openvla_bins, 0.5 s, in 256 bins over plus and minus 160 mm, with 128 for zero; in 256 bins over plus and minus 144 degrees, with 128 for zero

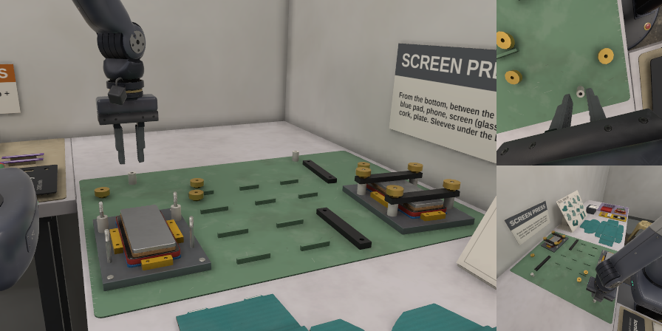R -236 -18 887, 0 95 30, -93 11 -36, 26. Base. Camera 320, 1 -95 -31

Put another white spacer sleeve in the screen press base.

126 129 133 128 128 128 61 128 128 128
